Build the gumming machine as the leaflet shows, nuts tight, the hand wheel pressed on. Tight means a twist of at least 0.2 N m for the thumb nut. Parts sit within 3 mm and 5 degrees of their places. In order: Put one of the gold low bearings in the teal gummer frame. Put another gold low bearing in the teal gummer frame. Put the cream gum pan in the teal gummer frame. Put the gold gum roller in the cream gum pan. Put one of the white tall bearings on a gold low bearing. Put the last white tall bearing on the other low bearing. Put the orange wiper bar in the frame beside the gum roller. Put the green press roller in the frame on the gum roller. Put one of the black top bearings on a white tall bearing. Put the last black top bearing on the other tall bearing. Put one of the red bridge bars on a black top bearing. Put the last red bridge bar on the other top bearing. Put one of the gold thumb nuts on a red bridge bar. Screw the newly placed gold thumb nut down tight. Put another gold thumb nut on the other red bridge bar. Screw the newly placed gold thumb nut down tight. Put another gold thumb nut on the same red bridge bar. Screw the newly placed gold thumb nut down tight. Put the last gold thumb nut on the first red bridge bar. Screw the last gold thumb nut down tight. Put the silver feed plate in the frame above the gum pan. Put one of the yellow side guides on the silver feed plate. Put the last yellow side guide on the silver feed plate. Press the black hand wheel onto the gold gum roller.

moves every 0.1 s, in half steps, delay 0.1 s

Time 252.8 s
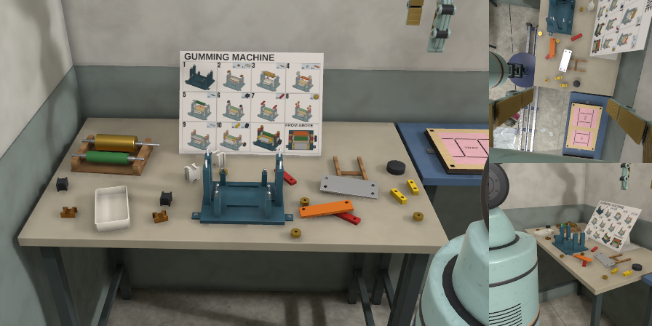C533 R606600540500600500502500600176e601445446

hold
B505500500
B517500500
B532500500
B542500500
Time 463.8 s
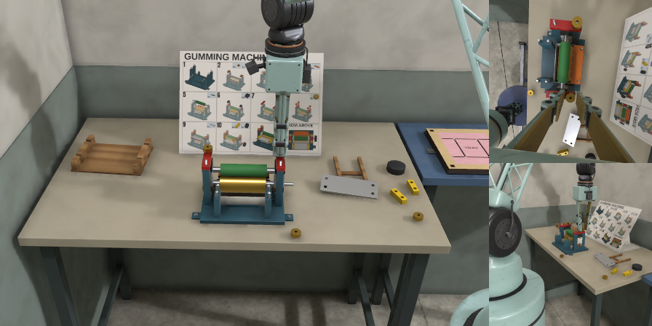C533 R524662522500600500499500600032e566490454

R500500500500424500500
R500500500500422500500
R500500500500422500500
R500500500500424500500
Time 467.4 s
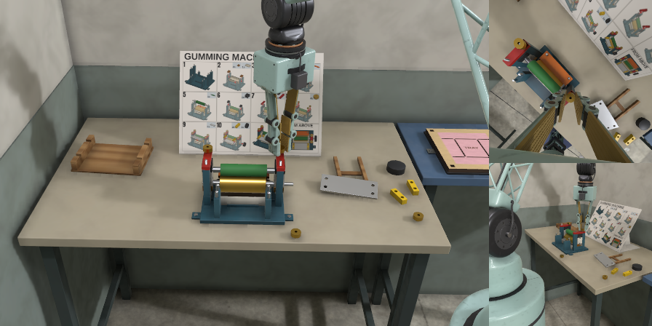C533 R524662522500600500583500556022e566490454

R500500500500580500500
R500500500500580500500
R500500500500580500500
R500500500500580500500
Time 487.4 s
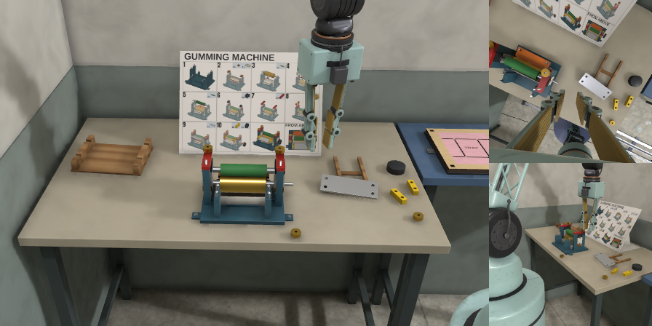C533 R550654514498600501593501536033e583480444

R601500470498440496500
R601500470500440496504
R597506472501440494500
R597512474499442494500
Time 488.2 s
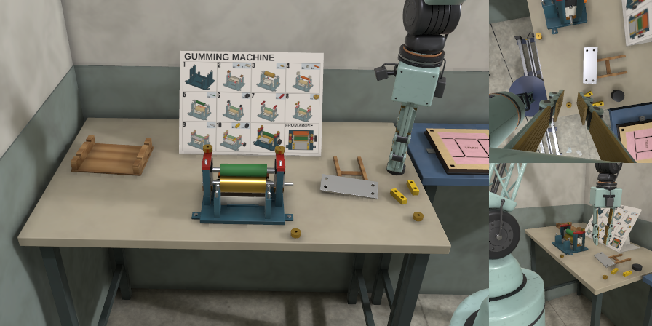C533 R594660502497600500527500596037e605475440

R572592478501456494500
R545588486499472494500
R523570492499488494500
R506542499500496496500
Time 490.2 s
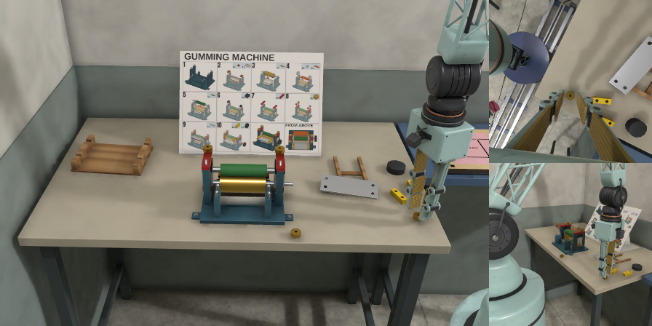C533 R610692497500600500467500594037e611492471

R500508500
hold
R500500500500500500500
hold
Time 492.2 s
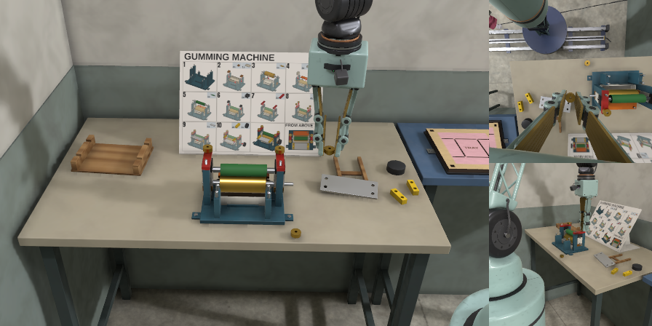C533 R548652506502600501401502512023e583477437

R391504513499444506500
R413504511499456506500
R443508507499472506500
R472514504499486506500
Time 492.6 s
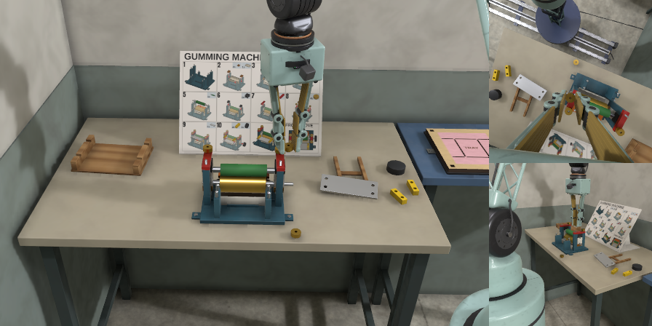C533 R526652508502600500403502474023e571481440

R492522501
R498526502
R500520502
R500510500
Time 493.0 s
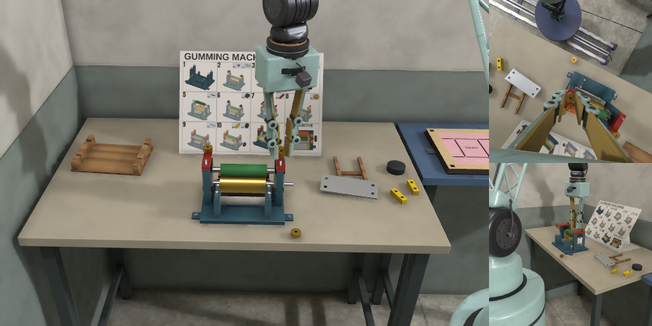C533 R524657509500600500404500471023e568483443

hold
R500502500
hold
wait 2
R500504500
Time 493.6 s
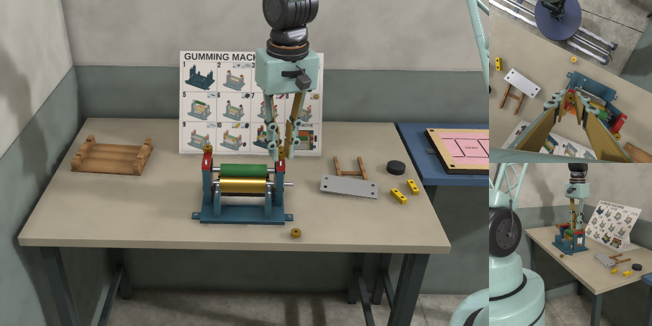C533 R524657509500600500404500471023e568484444

R500508500
R500510500
R500510500
R500510502
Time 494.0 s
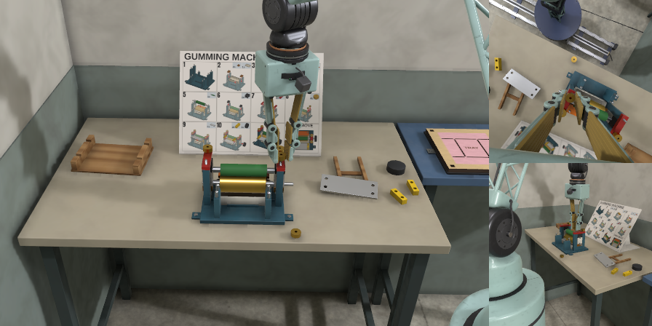C533 R524659509500600500404500471023e567485445

R500510502
R500510500
R500510500
R500508502
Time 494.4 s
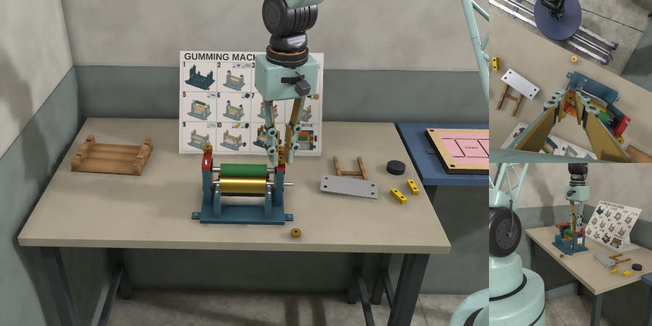C533 R524661509500600500404500471023e566486446

R500500502
hold
hold
hold
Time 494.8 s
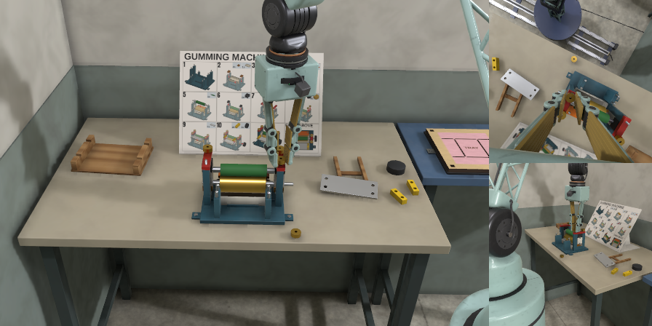C533 R524661509500600500404500471023e566486447

hold
hold
R500500502502534500500
R500502502502568500500
R500502502500578500500
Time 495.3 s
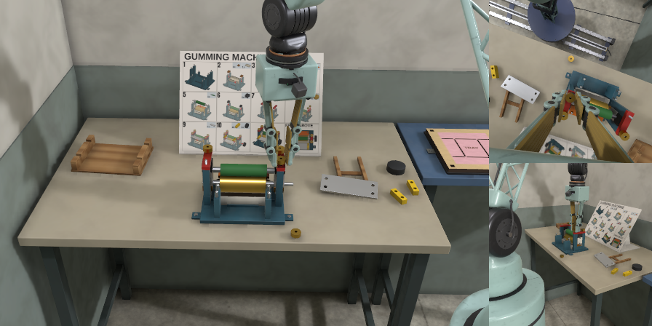C533 R524661508500600500401500489023e566486446

R502502502500580500500
R502502502500580500500
R502502502500580500500
R502502502500580500500
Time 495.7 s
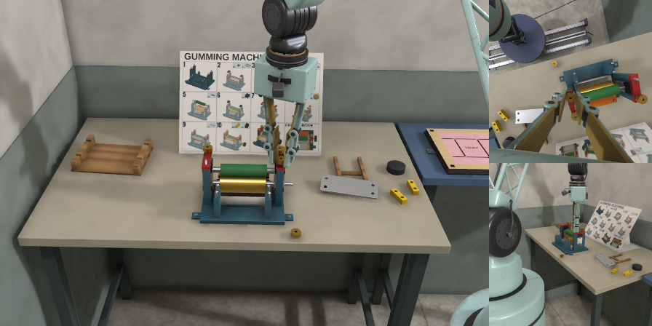C533 R524661509500600500412500547023e566486446

R502502502502580500500
R502502502500580498500
R502502500500580500500
R502502500500580500500
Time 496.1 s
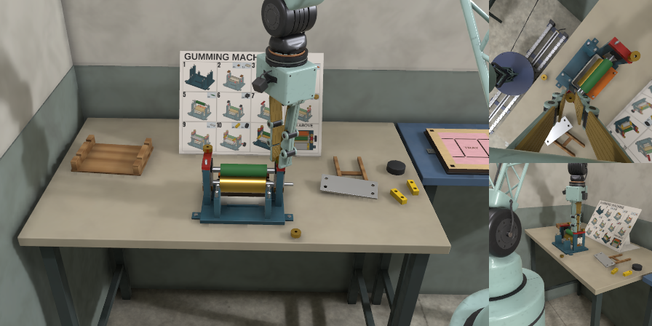C533 R524662509500600500455500589023e566486446

R502502500500580500500
R502502500500580498500
R502500500500580498500
R502500500500580500500
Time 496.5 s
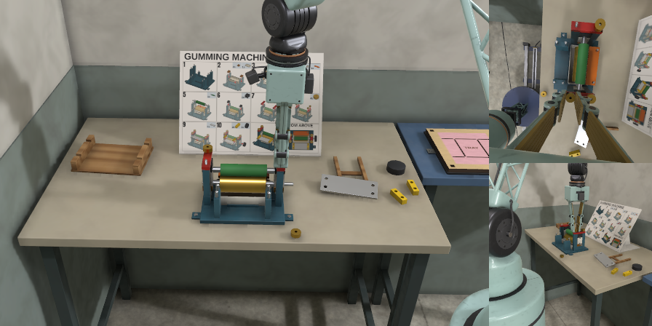C533 R524662508500600500515500599023e566486446

R502500500500580500500
R502500500500580500500
R502500500500580500500
R502500500500582500500
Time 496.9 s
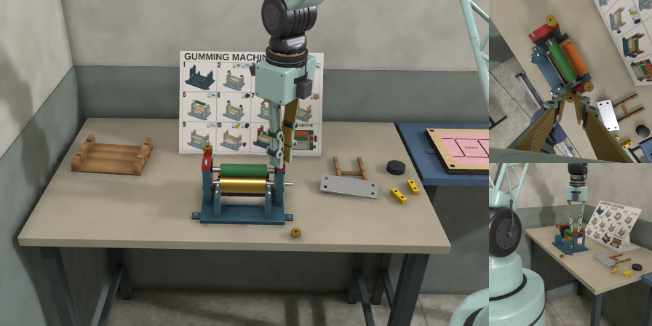C533 R524662508500600500569500572023e566486446

R500500500500580500500
R500500500500580500500
R500500500500580500500
R500500500500580500500
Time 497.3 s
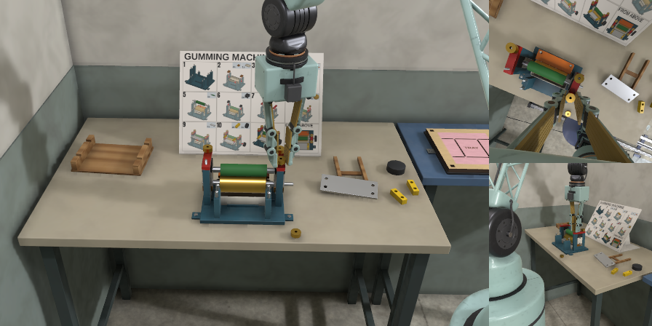C533 R524662508500600500598500518023e566486446

R500500500500580500500
R500500500498578500500
R500500500500578500500
R500500500500578500500
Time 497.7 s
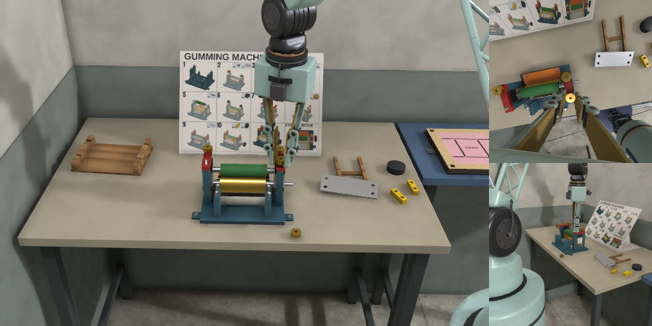C533 R524662508500600499591500458023e566486447

R500500500500578500500
R500500500500578500500
R500500500500578500500
R500500500500578500500
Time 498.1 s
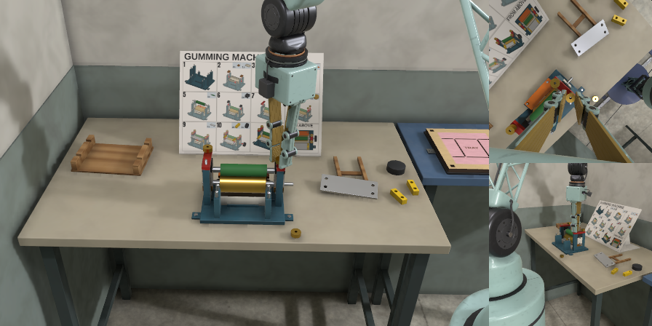C533 R524662508500600500551500414023e566486447

R500500500500580502500
R500500500500580500500
R500500502500578500500
R500500502500578500500
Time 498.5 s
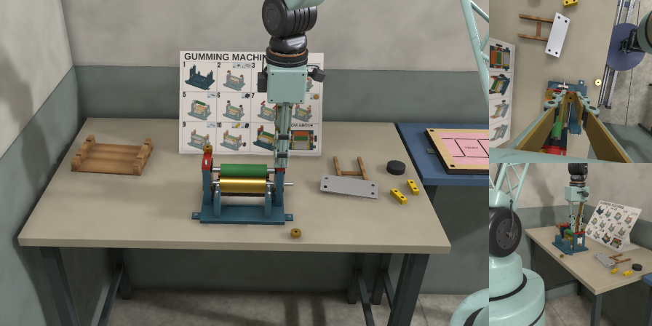C533 R524662509500600500491500400023e566486447

R500500502500578500500
R500498502500578500500
R500498502502560500510
R500498500502500500509
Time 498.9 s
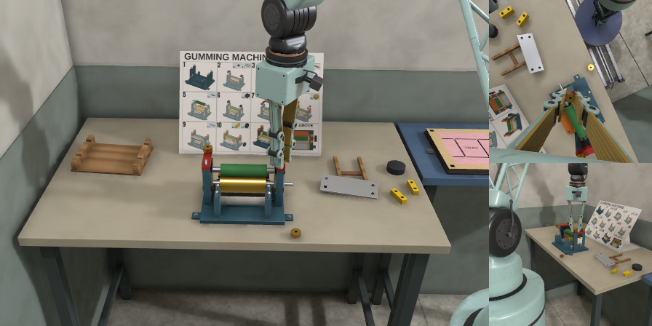C533 R524662509500600500438500422023e566486447

R500498500500444500500
R502498500500424500500
R500500500500422500500
R500500500500422500500
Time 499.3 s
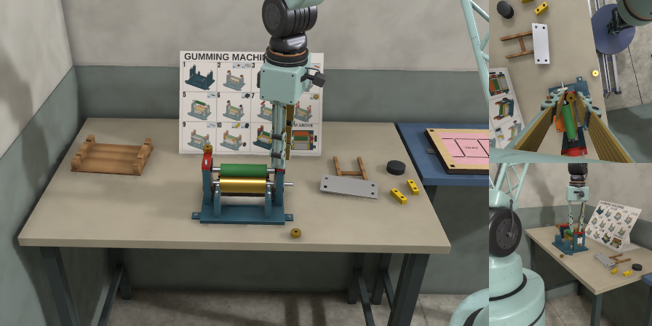C533 R524661509500600500472500404032e566486446

R500502500500422500500
R500500500500422500500
R500500500500422500500
R500500500500422500500
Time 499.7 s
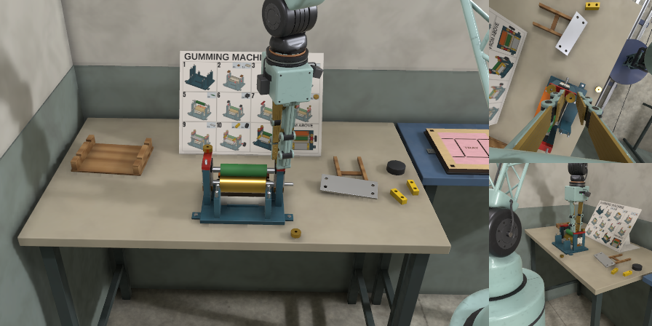C533 R524661509500600500532500405032e566486446

R500500500500420500500
R500500500500420500500
R500500500500420500500
R500500500500420500500
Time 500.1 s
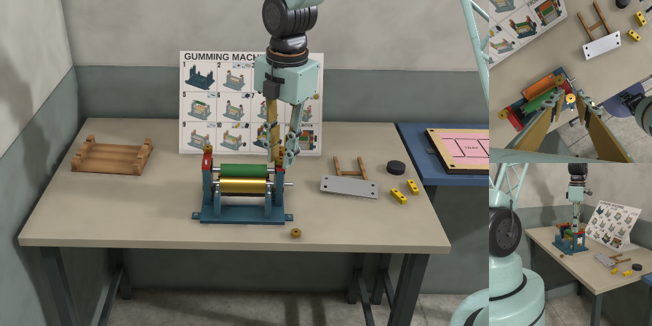C533 R524662509500600500581500441032e566486446

R500500500500420500500
R500500500500420500500
R500500500500420498500
R502500500500420498500
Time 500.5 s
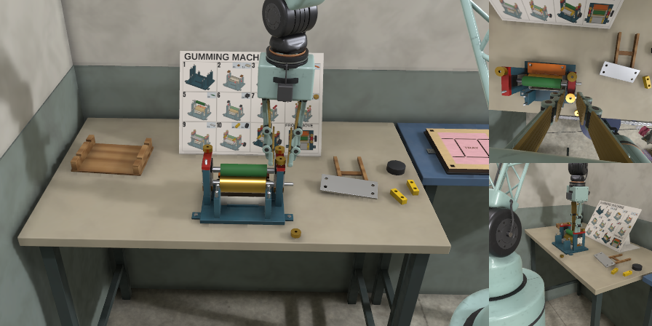C533 R524662509500600500600500500032e566486447

R500500500500420500500
R500500500500420500500
R500500500500420500500
R500500500500420500500
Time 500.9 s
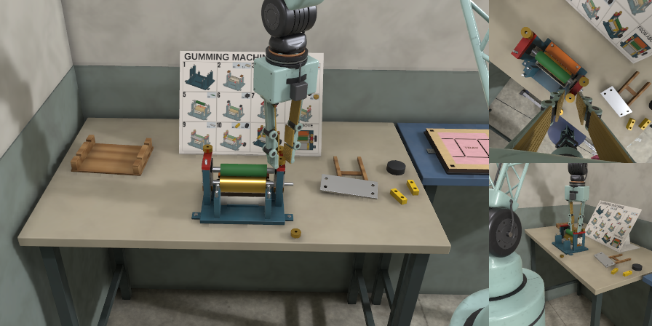C533 R524662509500600500581500558032e566486446

R500500500500420500500
R500500500500420500500
R500500500500420500500
R500500500500420500500
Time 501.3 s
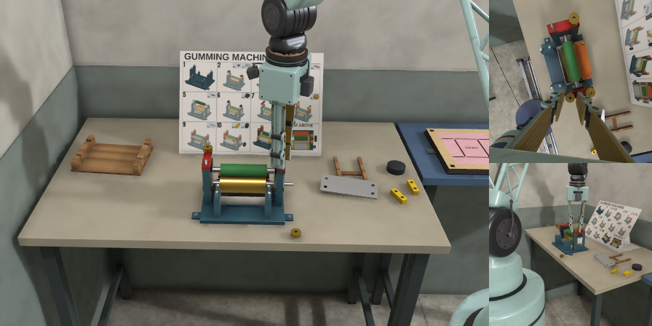C533 R524662509500600500532500595032e566486446

R500500500500422500500
R500500500500424500500
R500500500500424500500
R500500500500422500500
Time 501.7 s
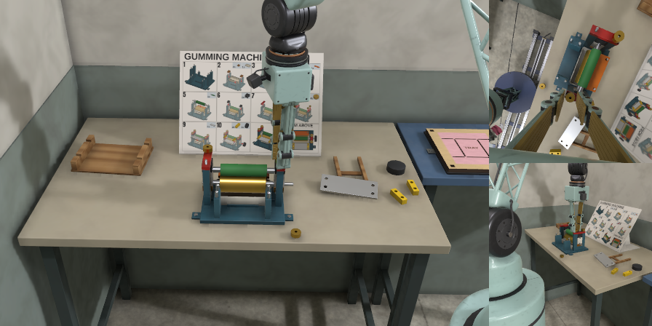C533 R524662509500600500472500596032e566486446

R500500500500422500500
R500500500500424500500
R500500500500424500500
R500500500500422500500
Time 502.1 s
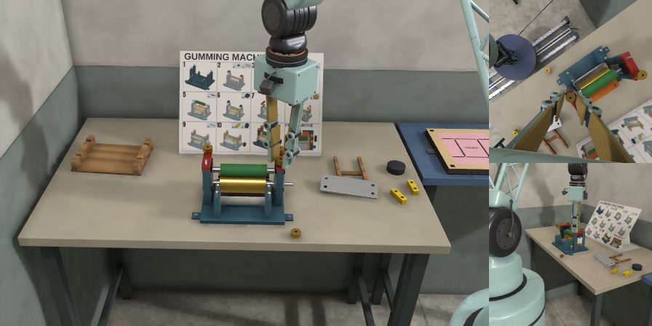C533 R524662509500600500422500563032e566486446

R500500500500422500500
R500500500500424500500
R500500500500422500500
R500500500500422500500
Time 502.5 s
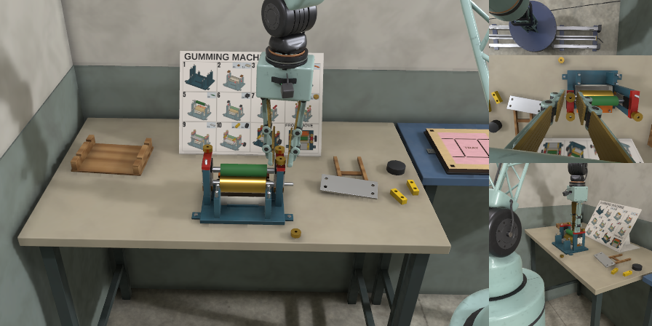C533 R524662509500600500400500508032e566486446

R500500500500424500500
R500500500500444500500
R500500500500476500500
hold
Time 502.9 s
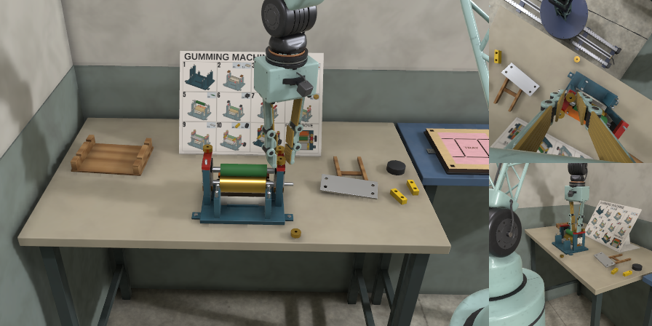C533 R524662509500600500408500460032e566486446

hold
R500500500500534500481
R500500500500568500500
R500500500500578500500
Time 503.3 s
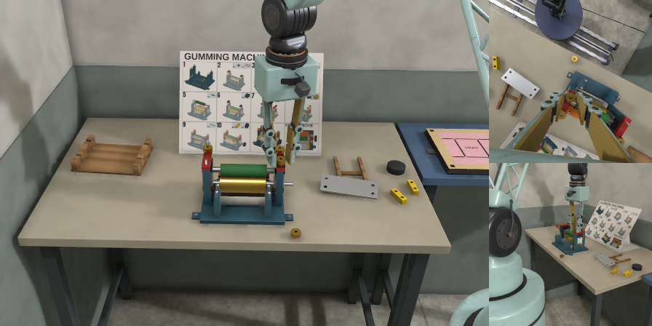C533 R524662509500600500403500477032e566486446

R500500500500578500500
R500500500500578500500
R500500500500578500500
R500500500500578500500
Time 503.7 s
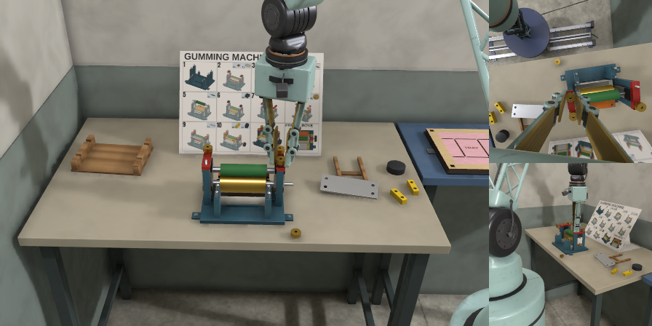C533 R524662509500600500407500537023e566486447

R500500500500576500500
R500500500500576500500
R500500500500578500500
R500500500500578500500
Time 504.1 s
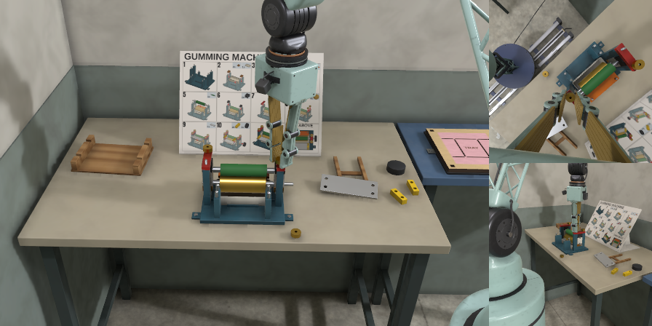C533 R524662509500600500444500583023e566486447

R500500500500578500500
R500500500500576500500
R500500500500576500500
R500500500500578500500
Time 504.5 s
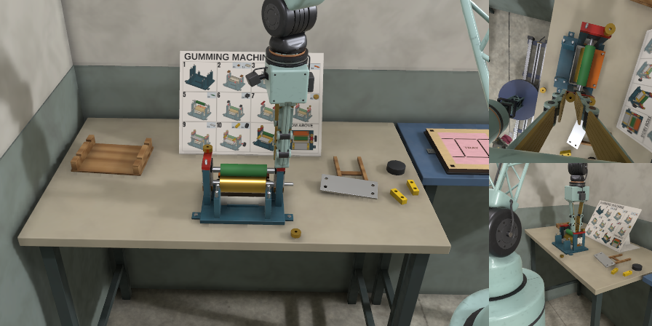C533 R524662508500600500501500600023e566486447

R500500500500580500500
R500500502500580500500
R500500502500580500500
R500500502500582500500
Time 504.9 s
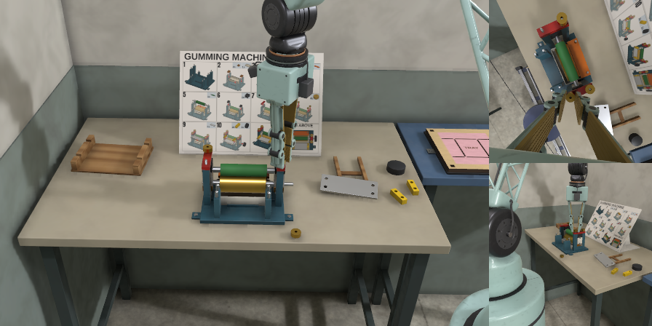C533 R524662508500600500559500581023e566486447

R500500502500580500500
R500500502500580500500
R500500502500580500500
R500500502500580500500
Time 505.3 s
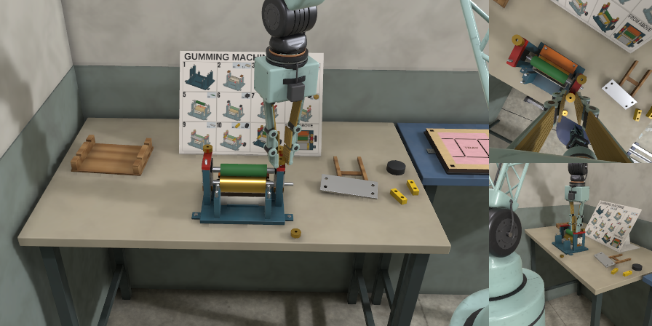C533 R524662508500600500595500531023e566486447

R500500502500580500500
R500500502500580500500
R500500502500580500500
R502500502500580500500
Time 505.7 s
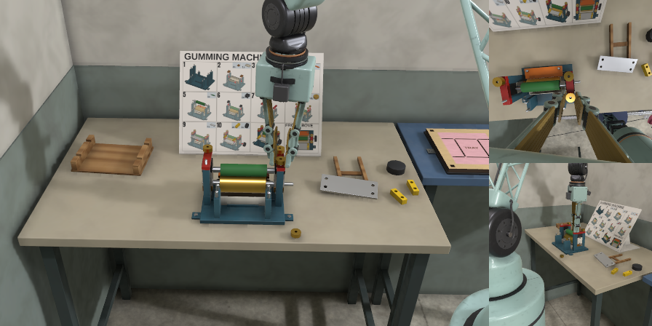C533 R524662508500600500595500469023e566486447

R502500502500580500500
R502500502500582500500
R502500502500580500500
R502500502500578500500
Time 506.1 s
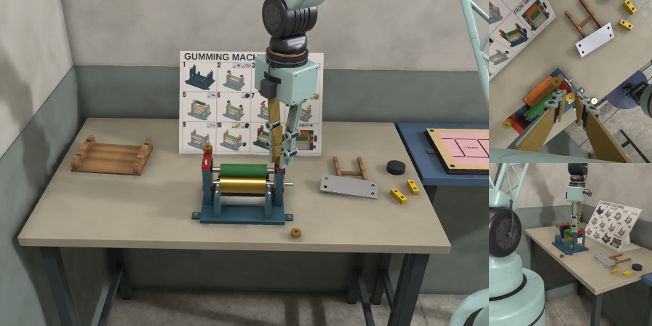C533 R524662508499600500559500419023e566486447

R502500502500578500500
R502500502500578500500
R502500500500578500500
R502500500500578500500
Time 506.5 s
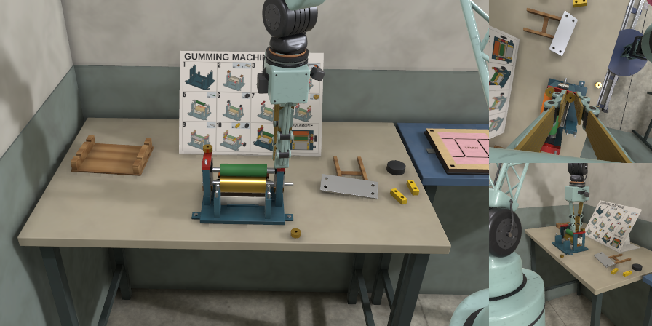C533 R524662508499600500502500400023e566486447

R502500500500576500500
R502500500500576500500
R502500500500578500500
R502500500498548500510
